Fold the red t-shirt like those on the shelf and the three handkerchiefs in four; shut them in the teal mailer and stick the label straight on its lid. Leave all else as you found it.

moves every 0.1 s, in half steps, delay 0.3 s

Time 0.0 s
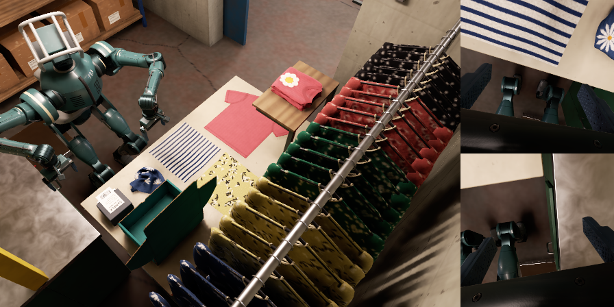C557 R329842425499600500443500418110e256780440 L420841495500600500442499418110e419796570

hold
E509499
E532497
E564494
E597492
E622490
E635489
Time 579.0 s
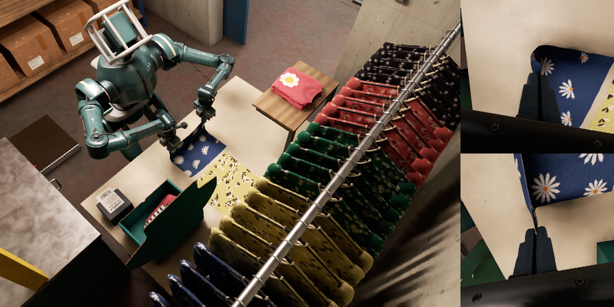C557 R442849472488599505575513435002e386778431 L481847517488599506571512431002e505809585

R530526474513500515500 L532524473512500514500e496494461
R530528474513500515500 L530526474512500514500e493502458
R530530477512500514500 L529532475513500515500e492498457
R527532477512500514500 L527532477513500515500e490496451
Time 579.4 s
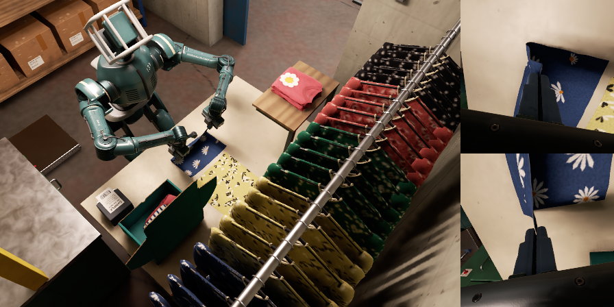C557 R449853466477596515573527437002e392784433 L488852510477596515570527434002e505806577

R526534478512500514500 L527534477512500514500e486504449
R524536479512500514500 L527536477510500512500
R524540479512500514500 L524538479510500512500
R523540481510500512500 L523540481510500512500
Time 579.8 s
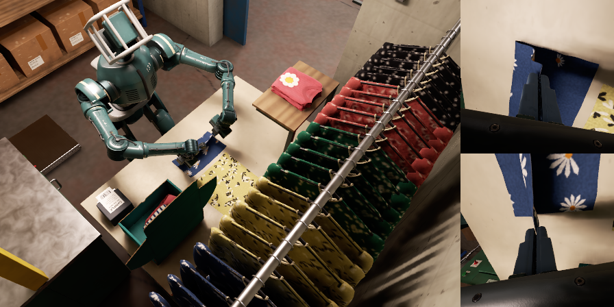C557 R455860461467591524569541441002e401791438 L494859505466591524566541437002e503806566

R520542483509500511500 L523544483511500509500
R517542486506500510500 L520542486509500508500
R509528492 L511526491
hold
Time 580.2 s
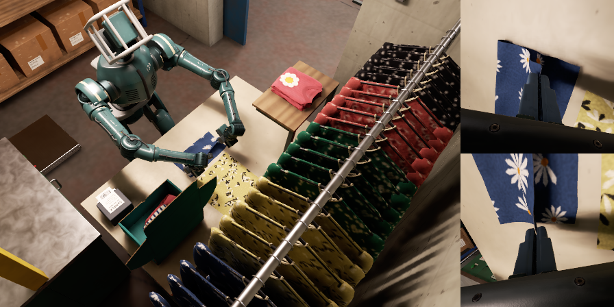C557 R460869456458585531565552445002e411801448 L499868501458585531561552440002e496810553

R500500497499502498500
hold
hold
hold
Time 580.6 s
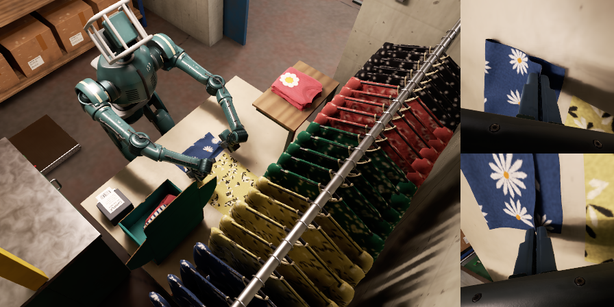C557 R461872455456584532564554445002e415805453 L500871499457584533560554441002e493811548

R507472496502498499523 L507472496498500501523
R515448493500498497500 L513448494497502500500
R513448494497494490500 L506450498489508493500
R507464499493488482500 L497464503481514490500
R504468502489486478500e467454458 L494468505477516488500
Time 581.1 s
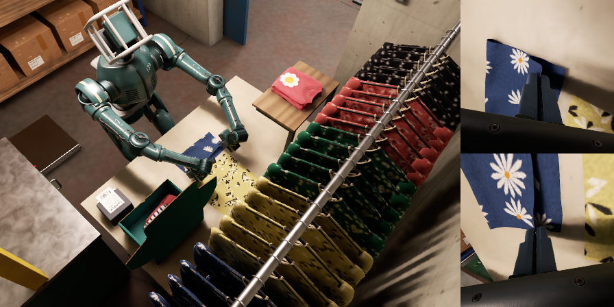C557 R462869455457584532565554446006e415802453 L502867499457584533560554441011e494808548

R505470503490488479500e469456466 L493470504480516488500
R503480503494492487500 L494482502488510492500
R501494502499498496500
L500500500
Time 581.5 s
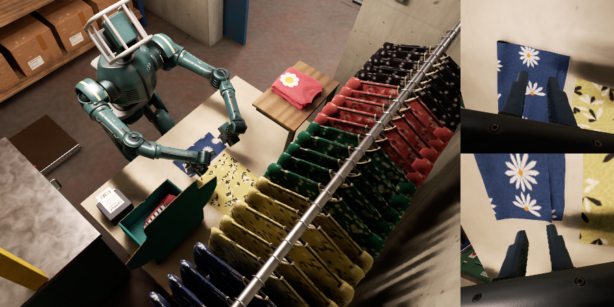C557 R464860455466591524575541449025e409793445 L501859499467591524557540428025e500805560

hold
hold
R504498502500486494515 L490498506494512500515e506496513
R508498501504474489500 L481498511489524496500e511494528
